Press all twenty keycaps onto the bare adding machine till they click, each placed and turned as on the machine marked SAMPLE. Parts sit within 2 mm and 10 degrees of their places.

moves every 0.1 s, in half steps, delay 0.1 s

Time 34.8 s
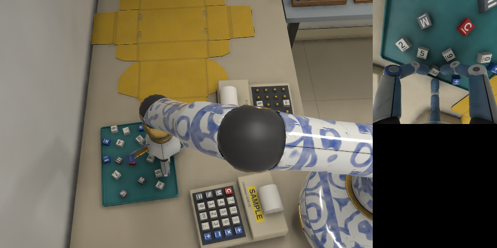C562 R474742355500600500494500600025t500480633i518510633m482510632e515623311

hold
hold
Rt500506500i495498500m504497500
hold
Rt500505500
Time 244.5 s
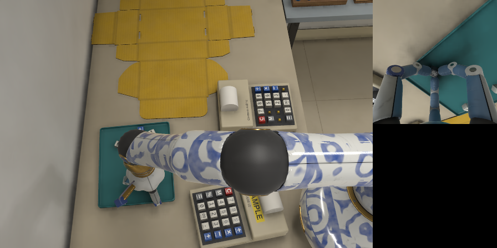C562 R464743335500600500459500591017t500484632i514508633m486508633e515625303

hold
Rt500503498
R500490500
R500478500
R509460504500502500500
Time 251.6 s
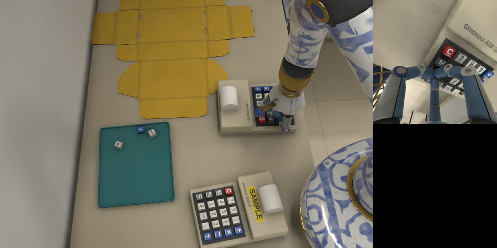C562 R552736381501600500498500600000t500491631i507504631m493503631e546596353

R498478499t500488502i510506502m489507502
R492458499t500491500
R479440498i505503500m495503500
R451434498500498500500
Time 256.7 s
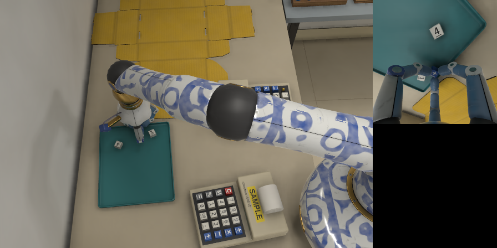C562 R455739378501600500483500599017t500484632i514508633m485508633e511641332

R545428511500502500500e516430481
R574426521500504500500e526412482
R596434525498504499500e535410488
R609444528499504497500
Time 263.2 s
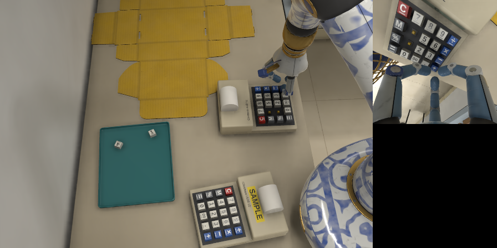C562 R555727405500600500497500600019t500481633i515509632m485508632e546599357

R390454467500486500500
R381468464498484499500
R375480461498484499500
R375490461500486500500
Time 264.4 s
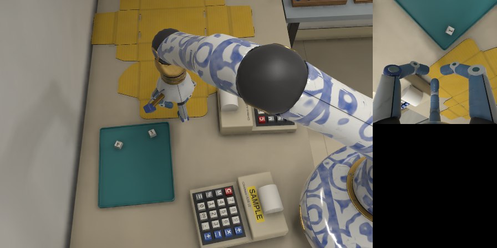C562 R480722382502600501465500594025t500479633i517510633m482510632e520614328

R430558481500488504500
R457556489500488504500
R478542496
R491528501501496503500
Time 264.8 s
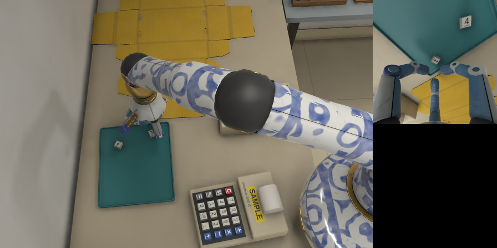C562 R464734377502600500456500590025t500479633i517510633m482510632e514628329

R497514501
hold
hold
hold
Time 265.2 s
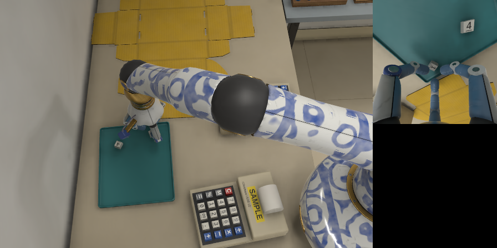C562 R463738377501600501455500589025t500479633i517510633m482510632e513631329

R502482501500488500500
R500466500500472500500
R500460500500454500500e509474499
R502462501500440500500
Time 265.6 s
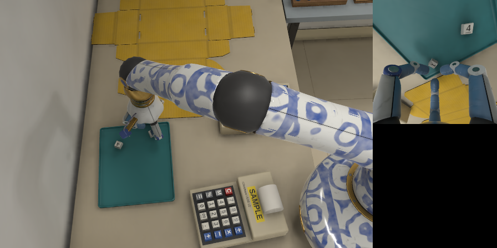C562 R463734377500600501446500584025t500479633i517510633m482510632e514628330

R500460500500440500500
R502460501498450499500
R502468501499466497500
R500478500501482498500
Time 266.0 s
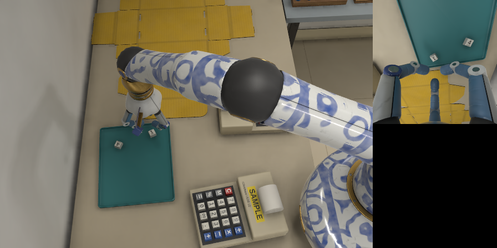C562 R463726377500600500416500555025t500479633i517510633m482510632e517622331

R498488499
hold
hold
hold
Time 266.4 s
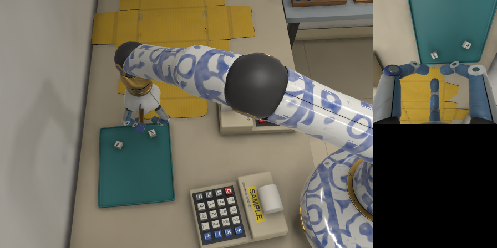C562 R463723377501600501412500548025t500479633i517510633m482510632e518620331

R501516496500512500500
R502532494500528500500
R500540494500548500500
R500540496500562500500
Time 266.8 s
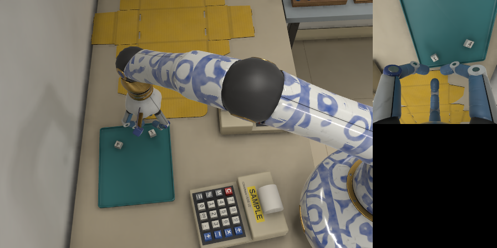C562 R463727376501600501420501560025t500479633i517510633m482510632e517622330

R501538498499560502500
R501536498499550502500
R502532501500532500500
R500522500502516501500
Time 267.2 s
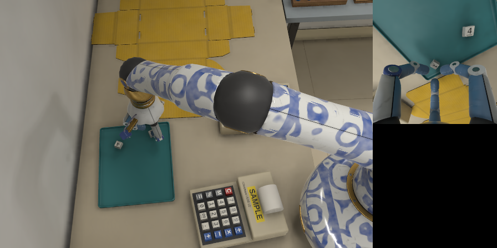C562 R463735375501600500451500587025t500479633i517510633m482510632e514628329

R500512500502508501500
hold
hold
R500512500
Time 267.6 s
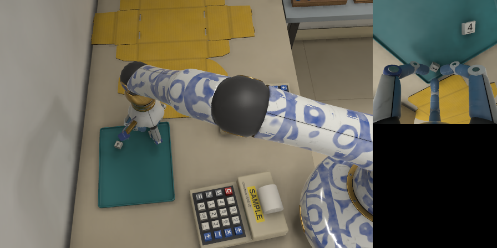C562 R463738376501600501456500590025t500479633i517510633m482510632e513630328

R500524500500498500500
R500524500
R500516500
R500508500
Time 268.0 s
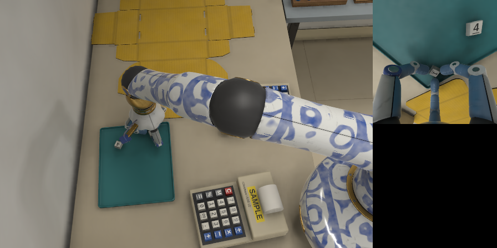C562 R463742375501600501455500589025t500479633i517510633m482510632e512633329

hold
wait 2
Rt500506500i496497500m504498500
hold
Rt500506500i496497500m504498500
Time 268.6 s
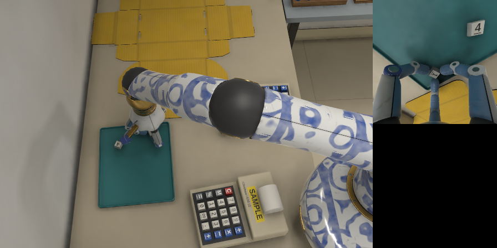C562 R463743375501600501455500589023t500480633i517510633m483510632e512633329

Rt500504500i495498500m504498500
Rt500500498i497499498m502499498
Rt500502497i495497496m505497496
Rt500503497i494497495m506497495
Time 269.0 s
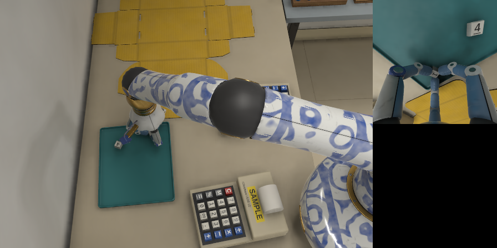C562 R463743375501600501455500589016t500485633i514508634m485509633e512633329

Rt500503498
R500492500m506497497
R500480500
R508462501500496500500e507474488
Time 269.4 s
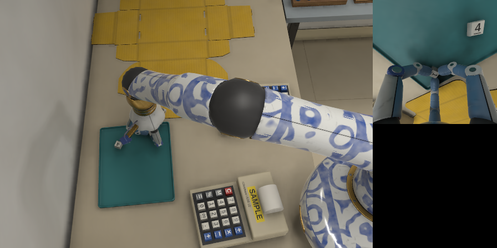C562 R463742375501600501455500589017t500484632i514508633m485508632e512633329

R523446503500490500500
R546436503500482500500
R575430511500472500500
R596434512499466497500
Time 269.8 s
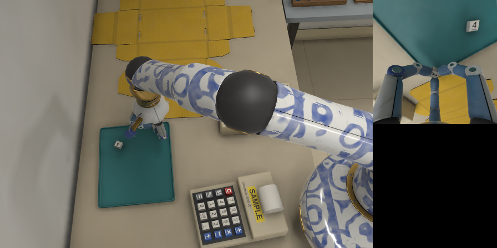C562 R468732376500600501449499586017t500484632i514508633m485508633e516623327

R606444514499464497500
R611454514499464497500
R614462515499464497500
R616470516501464498500
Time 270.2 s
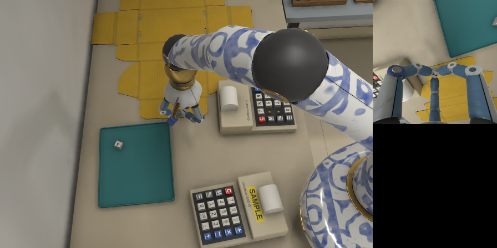C562 R490719379500600501428499569017t500484632i514508633m485508633e528603329

R618476517501464498500
R621484516499462497500e558454521
R621492516499462497500e555464524
R618504517500464496500e554472532
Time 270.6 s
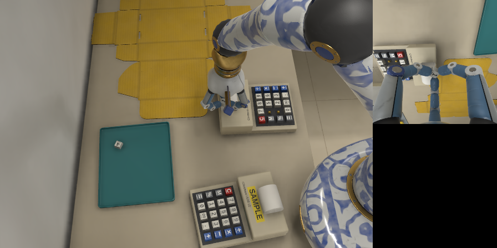C562 R516714382499600501412499547017t500485632i514508633m485508633e543590334

R618516517500464496500e550482541
R610534516499464497500e540494550
R596554512501464498500
R572564509501466498500
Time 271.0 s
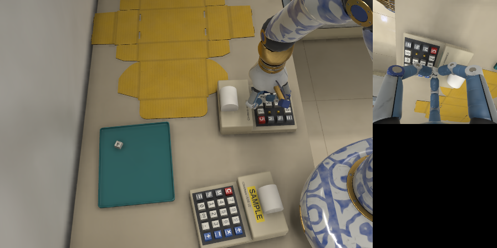C562 R541717385500600500402500521017t500485632i514508633m485508633e554586343

R545564507501472498500t500502499m506497495
R523552503500480500500
R509534499500488500500
R503518499500494500500
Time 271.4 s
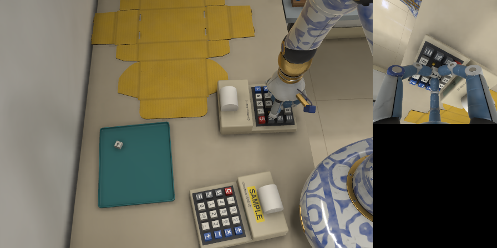C562 R552731387500600500400500499017t500484632i514507633m485508632e557592358

Rt500502500m506498497
Rt500501500i495499497m505499498
hold
hold
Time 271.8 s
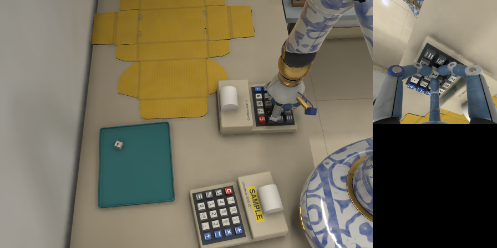C562 R552733387500600500400500497017t500484633i514507633m485508632e557593360

R499502502500498500500m505498497
R499506502
R499510502
R499510502
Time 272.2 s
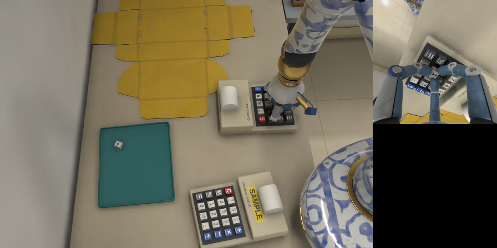C562 R552734387500600500400500496017t500484633i514508633m485508632e557594361

R500508500
hold
R500502500
Rm505499497
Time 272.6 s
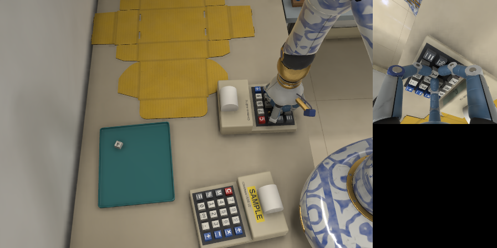C562 R552735387500600500400500496017t500484633i514508633m485508632e557595362

hold
hold
Ri498499499m503499499
Rt500499500i499500500m500499500
Ri501501500m499500500
